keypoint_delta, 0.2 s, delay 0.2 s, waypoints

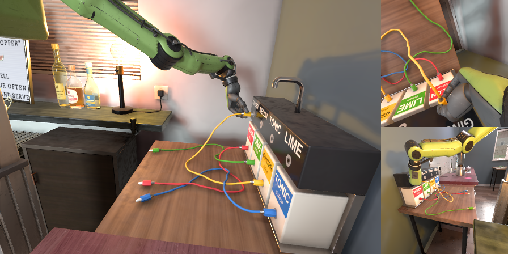R 226 199 736, 50 37 -78, 1 90 44, 4, tips 17 33 123, 16 59 125, 6 45 62, -10 43 56. Base. Camera 393, 2 34 94, 100 -5 0

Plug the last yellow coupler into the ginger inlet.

R508501499500501501501493497t502533484i506468483m500500500r500500500 B500500500
